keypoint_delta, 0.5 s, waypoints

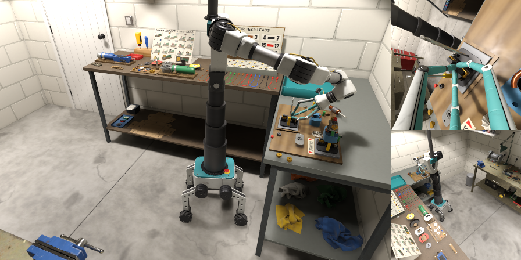R 539 744 1273, -70 65 28, 61 76 -24, 4, tips 0 -5 197, 10 3 198, -10 3 198. Base. Camera 1658, -1 54 84, 100 2 0

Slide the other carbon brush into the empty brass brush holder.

R510503496502501499496494501t500502499i488497496m512497496 B500500500
